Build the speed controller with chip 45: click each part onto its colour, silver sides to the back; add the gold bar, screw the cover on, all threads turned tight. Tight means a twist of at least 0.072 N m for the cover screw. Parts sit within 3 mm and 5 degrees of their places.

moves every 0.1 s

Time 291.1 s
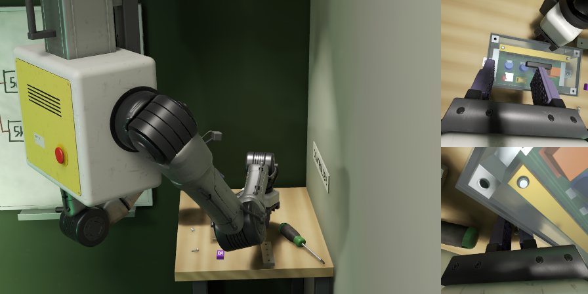C520 R523718684500600500419500559015e508676604 L496693704571571502502501400057e410695651

hold
hold
R500501500500500500485
hold
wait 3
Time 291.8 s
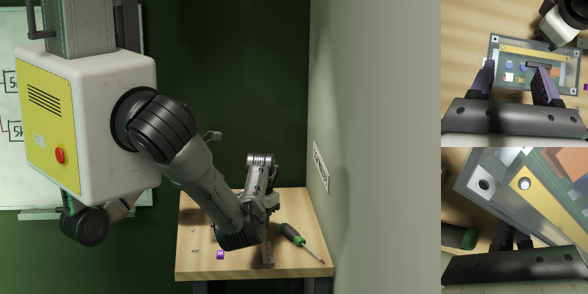C520 R524718684500600500419500559005e508675604 L496693704571571502502500400057e410695651

hold
hold
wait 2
R499499500
R499495500
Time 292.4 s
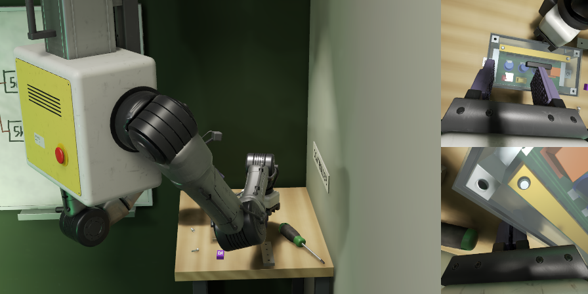C520 R523718684500600500419500559003e508676604 L496693704571571502502501400057e410695651

R500489500
R501482499501498500500
R500475498504493501500
R499471496507487502500
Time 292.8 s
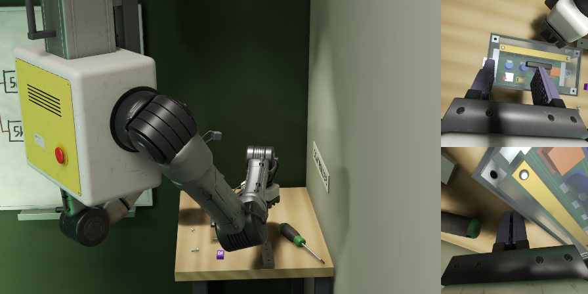C520 R523711684499600503417498555003e509676603 L496693704571571502502501400057e410695651

R498471493510480502500
R498472492513475501500 L500500499501501500464
R497474491516472500500 L503499494502505500500
R497477491517471499500 L506497488505511500500
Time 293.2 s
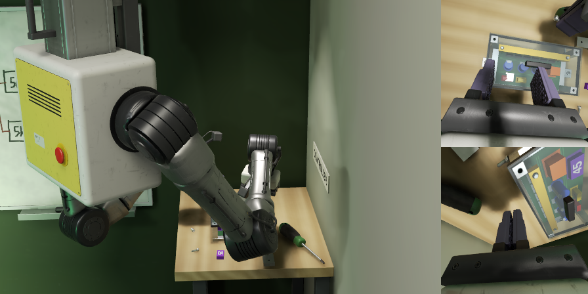C520 R522699681495598520403490524003e514677594 L497693703571570501500502400057e410696652

R497482491517471497500 L511493479508520500500
R497486491518472496500 L516490471511528500500e496499524
R497490491518473494500 L518489466513533500500
R498494491518474493500 L518489465514534498500
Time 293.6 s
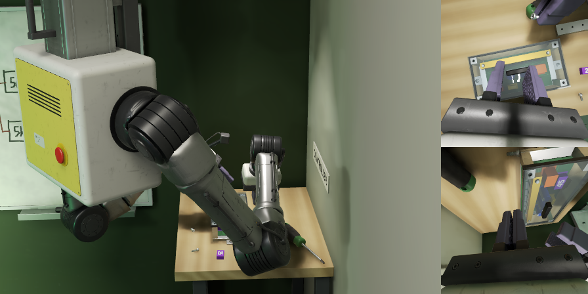C520 R521693677489591541402496481003e520679582 L502690692569571486465516408027e409695660

R498498491519474491500 L518489465513534496500
R498502491520475490500 L518490467512532495500
R497505491520477489500 L514492474508525496500
R497508491518479489500 L508495483505516497500
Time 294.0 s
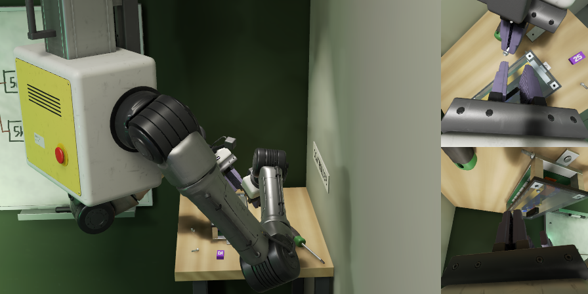C520 R520693674484579559415520450003e523680568 L509686678563571469431533435021e412693668

R497507493514484491500 L504497491502508498500
R499506496509490494500 L501499497501503499500
R500503499
R500502500501499499500
